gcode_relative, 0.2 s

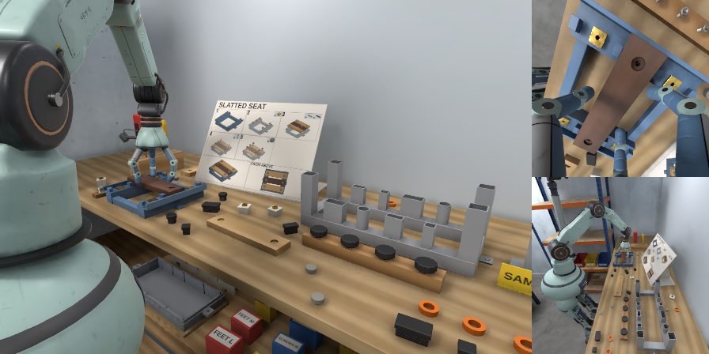R 400 381 65, -10 -2 -100, 100 -1 -9, 83, tips 0 -50 147, 43 25 146, -43 25 146. Base. Camera -114 -464 354, 74 60 -30, 62 -78 -2

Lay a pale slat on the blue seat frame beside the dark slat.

G91 G1 X0.5 Y-1.3 Z11.2 A0.0 B0.0 C0.0 S83.9
